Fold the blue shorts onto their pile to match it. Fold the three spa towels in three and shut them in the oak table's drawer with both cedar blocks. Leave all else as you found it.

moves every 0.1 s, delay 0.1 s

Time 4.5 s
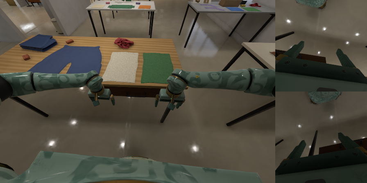C553 R547628318500600501400500507110e609550289 L452641329500600500400500506110e397557291

hold
R504498498500504500500 L498496498500498500500
R510495495500511500497 L496492495500494500497
R514492494500516500500 L494488493500491500500
R515492493500517500497 L494488492500490500497
R515493494500517500500 L494488492500490500500
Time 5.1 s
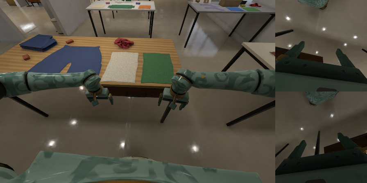C553 R552626316500600501404500527104e615549286 L449637326500600501400500495104e394555289

R514493494500517500500 L494488493500491500500
R515492493500517500500 L494488493500491500500
R515492493500517500497 L494488493500491500497
R514493493499517500500 L494488492499491500500
R515493493499517500500 L494488492499490500500
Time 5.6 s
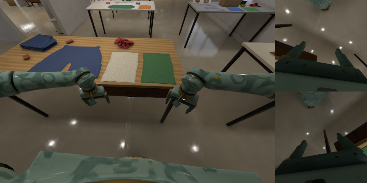C553 R560622313500600501417499556101e622548280 L446631322500600501403500478101e389552285

R515493493500516499500 L494488493500490500500
R514493494500516499496 L494488493500491500496
R514492494500517500500 L494488493500491500500
R515492494500517500500 L493488492500491501500
R515493493500517500500 L494488492500491500500
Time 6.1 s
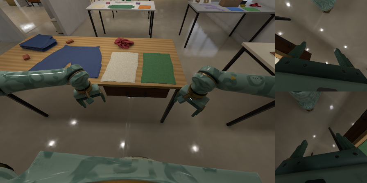C553 R568618310500600500439500579097e628547272 L443625319500600501408500461097e385550281

R515493493500517500497 L494488492499491500497
R515493493500517500500 L494488493499490500500
R515493494499516500500 L494488493500490500500
R515492494499516500500 L494488493500491500500
R514492493500517500496 L493488493500491500496
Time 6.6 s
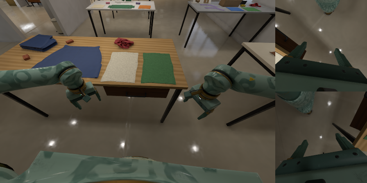C553 R576614306500600500466500594094e634545264 L440618315500600500416500445094e381547276

R514493493500517499500 L494489492500491500500
R514494494500517499500 L494490492499491500500
R514495494500517500500 L495492493499491500500
R513496493500517500495 L495494493500490500495
R513497493500517500500 L496495494500490501500
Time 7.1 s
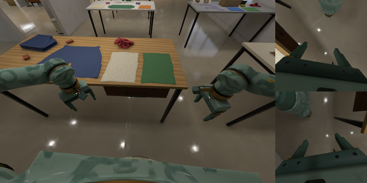C553 R584611303500600500498500600085e638544256 L437614311500600500427500431085e378545271

R512498493500516500500 L496496494500491501500
R512499494500516500500 L496498494500491500500
R512499494499517500496 L496498493500490500496
R512499493499517500500 L496498493500490500500
R512499493500516499500 L497498494500491500500
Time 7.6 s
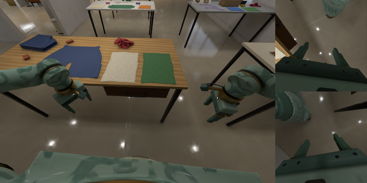C553 R591611300500600500529500596081e641544249 L435612308500600500441500419081e376545268

R512498493500516499500 L497498494500491500500
R512498494500517500495 L496497494500491500495
R512499493500517500500 L496497494500491500500
R512499493500517500500 L496498493500491500500
R512499494500517500500 L496498493500490500500
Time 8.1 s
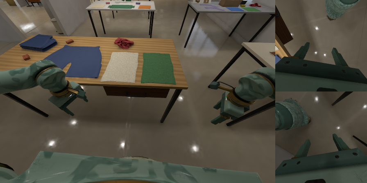C553 R597610296500600500557500582076e643543242 L433611304500600500456500410076e375544264

R512498494500517500496 L496497494500490500496
R512498493500516500500 L496497494500491500500
R512499493500516499500 L497498494500491500500
R512499493500517499500 L497498493500491500500
R512499494500517500495 L496498494500490500495
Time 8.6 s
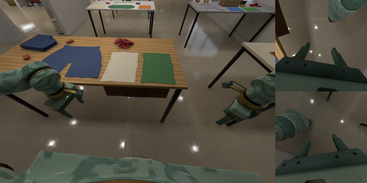C553 R604609293500600500580500560072e645542235 L431610301500600500472500404072e373543260

R512499494500517500500 L496498494500490500500
R512498493500517500500 L496498493499491500500
R512498493500517500500 L496497493499491500500
R512499493500516500500 L496497494500490500500
R509499495500512499500 L497498496500493500500
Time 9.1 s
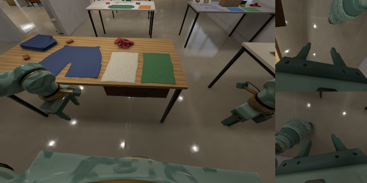C553 R610609290499600500595500532067e645540227 L429609298500600500490500400067e371543256

R504499498500506499497 L499499498500497500497
R501500500500501500497 L500500499500500500497
L500500500500500500497
hold
hold
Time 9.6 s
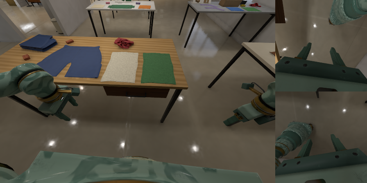C553 R611609289500600500596500527064e645540227 L429609297500600500493500400064e371542255

hold
B501503500
B503507500
B506511500
B508515500
B509520500
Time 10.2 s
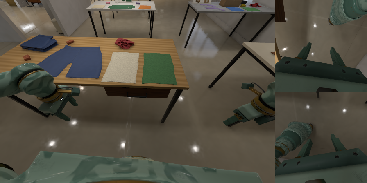C553 R611609289500600500596500528064e645540227 L429609297500600500493500400064e371542255

R499499500 B511525501
B514529501
B516533500
B518537500
B520541501
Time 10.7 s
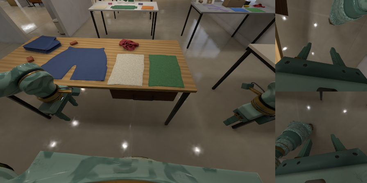C553 R611609289500600500596500528064e643540228 L429609297500600500493500400064e369542256

B521545501
B522548501
B524551501
B526554501
B528557501
